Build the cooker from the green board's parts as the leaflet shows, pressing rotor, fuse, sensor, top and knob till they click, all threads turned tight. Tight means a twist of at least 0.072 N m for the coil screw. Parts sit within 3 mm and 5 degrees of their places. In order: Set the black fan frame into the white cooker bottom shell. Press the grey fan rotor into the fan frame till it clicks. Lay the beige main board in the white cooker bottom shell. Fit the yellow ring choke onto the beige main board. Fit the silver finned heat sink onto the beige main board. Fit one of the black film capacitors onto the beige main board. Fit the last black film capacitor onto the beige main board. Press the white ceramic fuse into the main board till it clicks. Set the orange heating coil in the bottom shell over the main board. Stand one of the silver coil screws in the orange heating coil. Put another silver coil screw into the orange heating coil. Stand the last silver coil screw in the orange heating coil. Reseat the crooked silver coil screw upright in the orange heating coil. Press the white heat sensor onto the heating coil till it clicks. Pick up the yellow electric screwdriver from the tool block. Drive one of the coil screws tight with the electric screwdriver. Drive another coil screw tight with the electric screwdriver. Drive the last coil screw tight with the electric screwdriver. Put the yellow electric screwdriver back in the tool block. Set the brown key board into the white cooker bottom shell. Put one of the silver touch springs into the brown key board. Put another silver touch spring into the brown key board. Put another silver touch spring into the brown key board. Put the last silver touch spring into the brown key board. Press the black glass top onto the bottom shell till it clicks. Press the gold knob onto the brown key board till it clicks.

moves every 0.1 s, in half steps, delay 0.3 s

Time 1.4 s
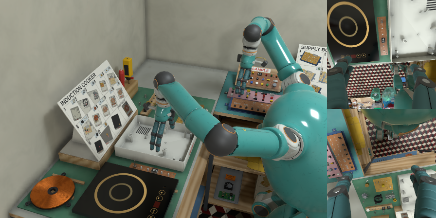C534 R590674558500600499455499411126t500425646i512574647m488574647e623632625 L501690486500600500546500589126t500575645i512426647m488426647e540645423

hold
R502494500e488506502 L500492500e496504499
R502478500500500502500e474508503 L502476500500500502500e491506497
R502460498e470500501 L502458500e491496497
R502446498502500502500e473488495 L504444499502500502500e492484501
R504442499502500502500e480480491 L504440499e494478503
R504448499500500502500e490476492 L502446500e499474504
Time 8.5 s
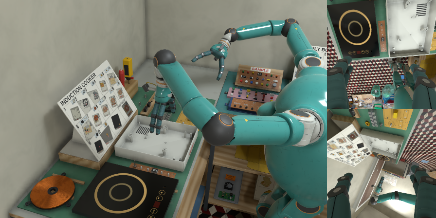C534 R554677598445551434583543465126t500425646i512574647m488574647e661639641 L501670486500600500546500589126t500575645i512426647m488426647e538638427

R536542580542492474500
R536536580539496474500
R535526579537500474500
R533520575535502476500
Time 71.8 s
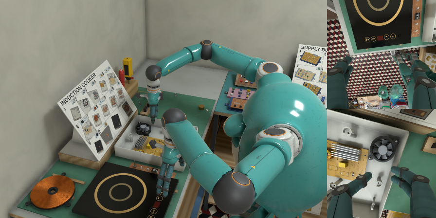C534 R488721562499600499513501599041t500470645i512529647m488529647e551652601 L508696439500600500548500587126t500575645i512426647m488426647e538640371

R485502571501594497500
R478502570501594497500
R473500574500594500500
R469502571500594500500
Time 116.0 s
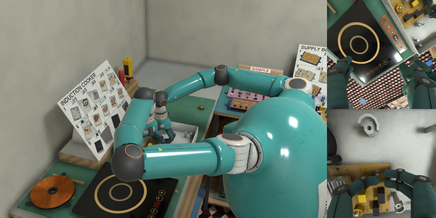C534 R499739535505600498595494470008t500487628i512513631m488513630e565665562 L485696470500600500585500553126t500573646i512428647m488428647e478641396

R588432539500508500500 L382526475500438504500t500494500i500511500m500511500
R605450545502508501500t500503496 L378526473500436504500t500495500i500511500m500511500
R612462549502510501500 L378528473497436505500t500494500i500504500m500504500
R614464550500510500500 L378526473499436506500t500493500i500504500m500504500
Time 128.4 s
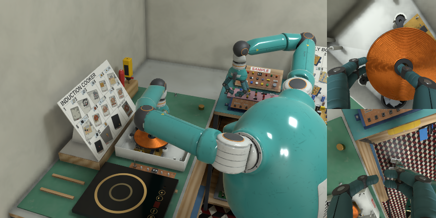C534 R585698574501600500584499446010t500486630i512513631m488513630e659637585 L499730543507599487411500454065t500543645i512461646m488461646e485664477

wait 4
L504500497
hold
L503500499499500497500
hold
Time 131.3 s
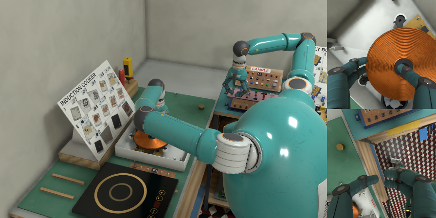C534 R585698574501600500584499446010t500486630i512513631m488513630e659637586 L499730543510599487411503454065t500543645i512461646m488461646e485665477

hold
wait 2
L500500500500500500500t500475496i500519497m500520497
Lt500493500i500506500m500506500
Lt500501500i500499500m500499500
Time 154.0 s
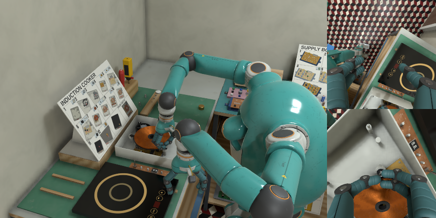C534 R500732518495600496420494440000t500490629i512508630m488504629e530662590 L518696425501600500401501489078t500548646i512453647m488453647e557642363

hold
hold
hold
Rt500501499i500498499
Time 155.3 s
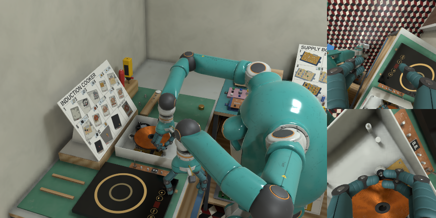C534 R500733518495600496420494440007t500486629i512512631m488509629e530662590 L518696425501600500401501489078t500548646i512453647m488453647e557642363

Rt500500501
R500496500
R500490500
R500484500
R498478510
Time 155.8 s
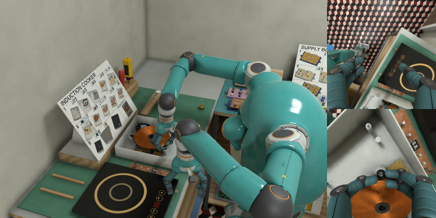C534 R500733518495600496420494440013t500484629i512515631m488514630e530662590 L518696425501600500401501489078t500548646i512453647m488453647e557642363

R492466527
R486464549499522498500
R480474567498558496500
R475486584498582494500
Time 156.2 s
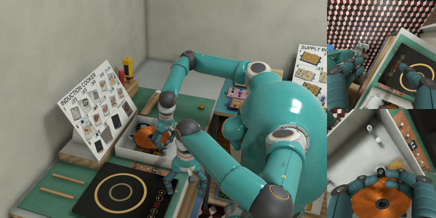C534 R500730519495600496420494440013t500484630i512515631m488514630e531660591 L518696425501600500401501489078t500548646i512453647m488453647e557642363

R469490597498590494500
R470490608500592494500
R472490614500592494500
R474488615498592494500e543482540
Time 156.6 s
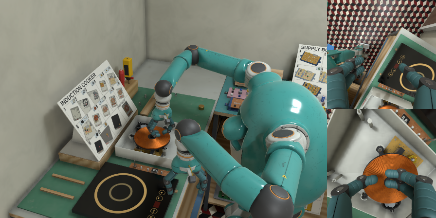C534 R496724532496600497404495472013t500484630i512515631m488514630e536657599 L518696425501600500401501489078t500548646i512453647m488453647e557642363

R476488612498590496500
R479488611501590497500
R487492608503590497500
R488490607503590497500
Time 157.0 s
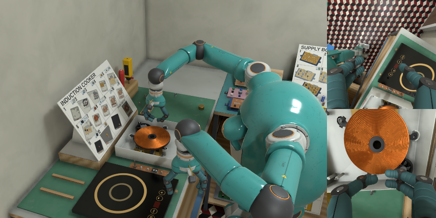C534 R490722556499600498408500539013t500484630i512515631m488514630e545654609 L518696425501600500401501489078t500548646i512453647m488453647e558642363

R490488606501590497500
R495488606501592497500
R498488605503592497500
R502490603504590498500e521488513
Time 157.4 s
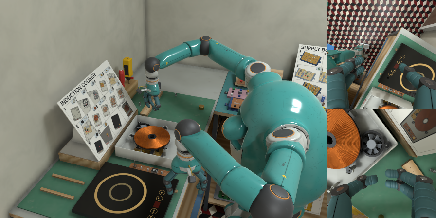C534 R486719580500600499452501588013t500484630i512515631m488514630e553652615 L518696425501600500401501489078t500548646i512453647m488453647e558642363

R506490602504590498500e520488511
R509492598504590498500e519490509
R511494593504590500500e512496508
R510506585506586498500
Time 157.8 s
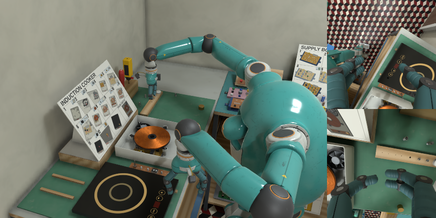C534 R486717603502600500519499598013t500484630i512515631m488514630e558651619 L518696425501600500401501489078t500548646i512453647m488453647e558642363

R509520574504578498500
R507550558502556499500
R505580537502526499500
R501588519
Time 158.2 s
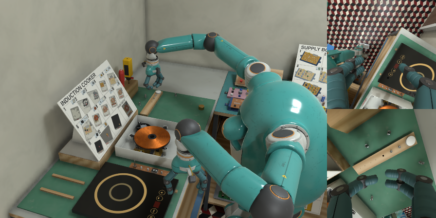C534 R488716623503600502575496566013t500484630i512515631m488514630e561650620 L518696425501600500401501489078t500548646i512453647m488453647e558642363

R500576506
R498552501
R500528500
R500512500
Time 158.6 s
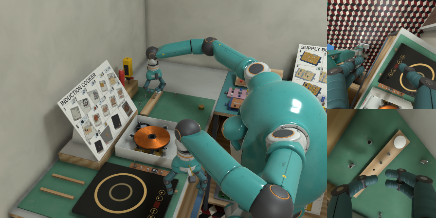C534 R489731632505600502590495544013t500484630i512515631m488514630e559657620 L518696425501600500401501489078t500548646i512453647m488453647e557642363

R500506500
hold
R500502500
hold
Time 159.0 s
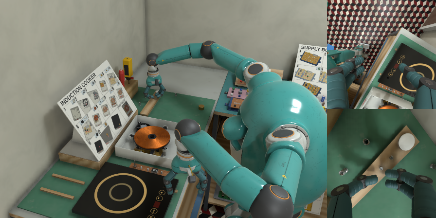C534 R489738632505600502589495545013t500484630i512515631m488514630e558660620 L518696425501600500401501489078t500548646i512453647m488453647e558642363

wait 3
R499502503
R498504505
R499506507
R498506510
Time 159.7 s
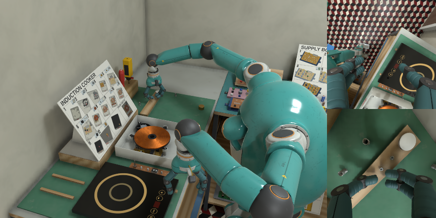C534 R489739632504600502589495545013t500484630i512515631m488514630e558661620 L518696425501600500401501489078t500548646i512453647m488453647e558642363

R497508508
R497508503
R499508503
R501506502
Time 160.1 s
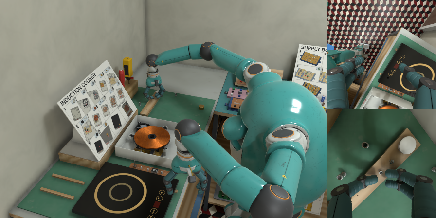C534 R488740634504600502589495545013t500484630i512515631m488514630e557661619 L518696425501600500401501489078t500548646i512453647m488453647e557642363

R500506500
R500504500
R500504500
R500504500
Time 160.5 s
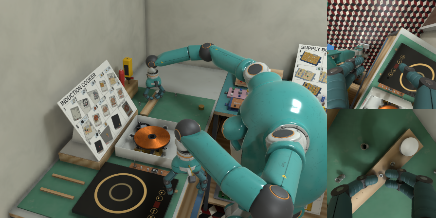C534 R488742634504600502589495545013t500484630i512515631m488514630e557663619 L518696425501600500401501489078t500548646i512453647m488453647e557642363

R500504500
R500506500t500499500
R500500500
hold
hold
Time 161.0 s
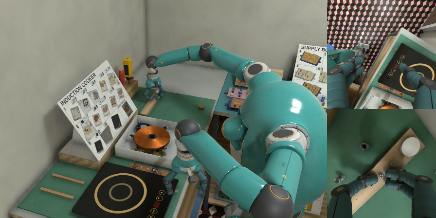C534 R488742634504600502589495545013t500485629i512515631m488514630e557663619 L518696425501600500401501489078t500548646i512453647m488453647e558642363

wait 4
Rt500499501
R500498500
hold
R502500499
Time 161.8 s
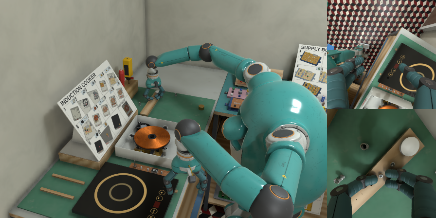C534 R488742634504600502589495545014t500484629i512515631m488514630e557663619 L518696425501600500401501489078t500548646i512453647m488453647e557642363

Rt500501500
R502502499
R500502500
hold
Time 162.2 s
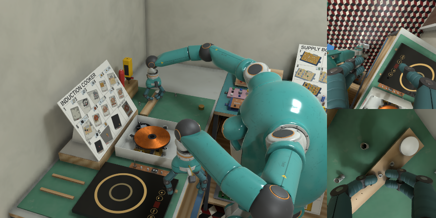C534 R488742634504600502589495545014t500484630i512515631m488514630e557663619 L518696425501600500401501489078t500548646i512453647m488453647e558642363

hold
Rt500505500i500495500m500496501
hold
Ri500495500m500495500
Rt500504500i500495500m500495500
Ri500495500m500495500
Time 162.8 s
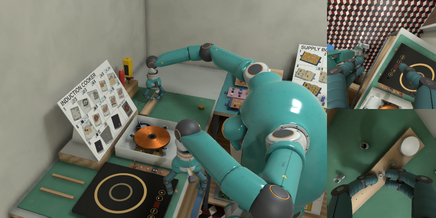C534 R488742634504600502589495545012t500485630i512514631m488514630e557663619 L518696425501600500401501489078t500548646i512453647m488453647e557642363

Rt500499500i500499500m500495500
Rt500500499i500499499m500500499
Rt500502498i500497498m500500499
R500502500t500505497i500496497m500499498
